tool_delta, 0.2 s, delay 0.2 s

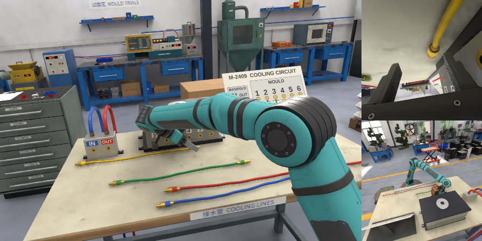R 15 460 907, 69 67 27, -37 0 93, 65. Camera 1344, -2 36 93, 100 7 0

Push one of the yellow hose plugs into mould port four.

R508501518500500500500
